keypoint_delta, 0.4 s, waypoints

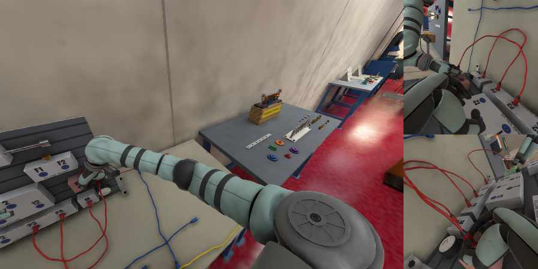R -383 480 329, -4 94 35, -83 17 -53, 2, tips 15 29 90, 16 48 93, 5 38 53. L -526 407 157, -46 81 37, -78 -17 -60, 13, tips 14 -22 90, 14 -58 92, 6 -37 62. Base. Head -38 31. Camera 638, 3 57 82, 100 -5 0

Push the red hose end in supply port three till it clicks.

R499500504494500501502499506t502514492i502485490m500501500 L499501502497500498504502503t500499500i500501500m500500500 B500500500
